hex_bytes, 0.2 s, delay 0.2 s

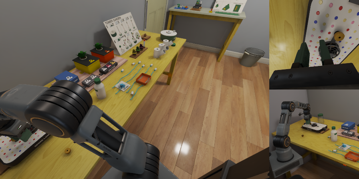R -472 497 235, 0 100 1, -99 0 12, 28. Base. Camera 588, 0 69 72, 100 0 0

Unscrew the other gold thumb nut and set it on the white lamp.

88F9008387FE7FDC5AB4C800800800
